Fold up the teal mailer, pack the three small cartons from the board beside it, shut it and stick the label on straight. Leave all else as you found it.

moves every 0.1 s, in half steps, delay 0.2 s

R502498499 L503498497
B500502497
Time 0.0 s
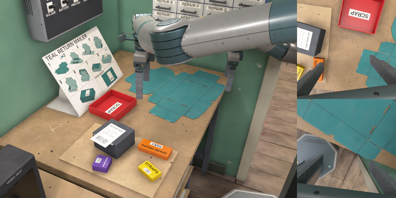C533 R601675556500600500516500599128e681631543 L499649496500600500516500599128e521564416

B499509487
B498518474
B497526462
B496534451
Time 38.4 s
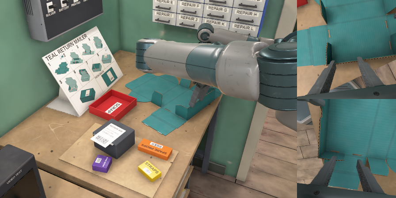C533 R570679559507600503425503566059e648622535 L557677515480596517566501575060e508590451

R507466547531502481500e471454525
R510478581539500471500e454448524 L499518498499500498500
R494510599537500470500
R468532594530500474500
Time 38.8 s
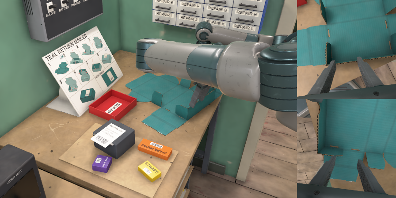C533 R572675565516597517425500566060e644616538 L557677515480596517566500575060e508590451

R455538561520500483500
R455532521510500494500
R456514483498500504500
R456502459488500513500
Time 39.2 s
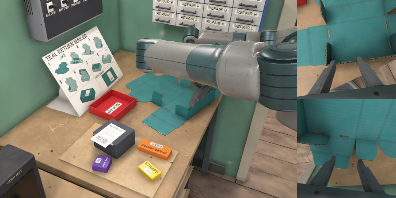C533 R566680576527592529425501567060e631613536 L557677515480596517566500575060e508590451

R450502446480498520500
R450508443474498522500
R450524443473500524500
R453538446473500524500
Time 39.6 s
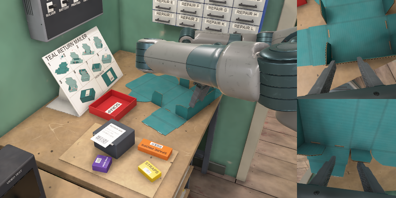C533 R559681569519596521425500566060e629615535 L557677515480596517566500575060e508590451

R460554455473500524500
R471562464476500521500
R482556479482500516500
R489542488
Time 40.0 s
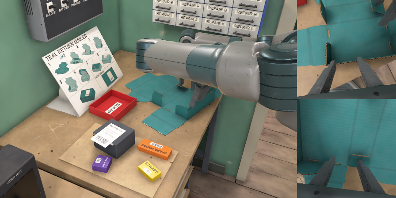C533 R552688562506600507425500566060e629619532 L557677515480596517566500575060e508590451

R495524494
hold
hold
hold
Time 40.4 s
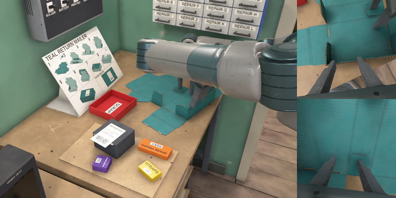C533 R551692561501600503425499567059e630621531 L558677514480596517566500575060e508590451

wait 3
R500512497
R505480503502498493500
R513446512508498488511
R529418527517500483500
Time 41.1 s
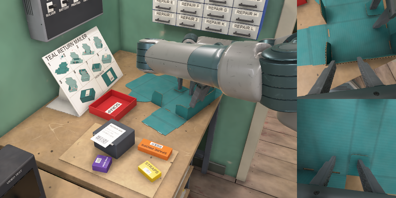C533 R551692561502600504425499567060e630621531 L558677515480596517566500575060e508590451

R549404537523500480525
R561412539523500480500
R557422541520500480532
R521452540
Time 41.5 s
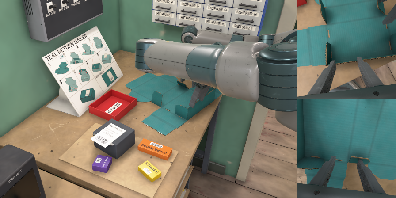C533 R557678566511598514425499566085e632616535 L557677515480596517566500575060e508590451

R480482541503500492507
R448504541497500497500
R438518538496502501500
R451542527494502505500
